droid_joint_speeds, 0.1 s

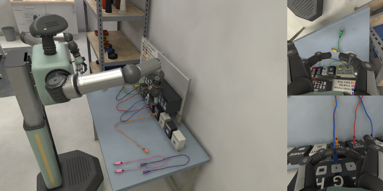R joints 106 19 -117 69 -72 27 52, 634 -146 175, -4 9 -99, 4 100 9, 0, tips 0 -10 129, 23 77 145, 0 8 131, -23 78 145. L joints 92 125 -95 136 -69 9 -18, 270 444 149, 28 -27 -92, 52 85 -9, 16, tips 0 18 129, 23 -101 131, 0 -16 130, -23 -103 129. Torso joints 740. Base. Camera 99 -1102 1020, 36 73 -59, 92 -39 8

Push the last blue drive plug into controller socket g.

[-0.01, -0.07, -0.03, -0.14, -0.01, 0.06, -0.07, 1.00, 0.000, 0.000, 0.000, 0.000, 0.000, 0.000, 0.000, 0.000, 0.000, 0.000, 0.000, 0.000, 0.00, 0.00, 0.00, 0.00, 0.00, 0.00, 0.00, 0.88, 0.000, 0.000, 0.000, 0.000, 0.000, 0.000, 0.000, 0.000, 0.000, 0.000, 0.000, 0.000, 0.000, 0.000, 0.000, 0.00]
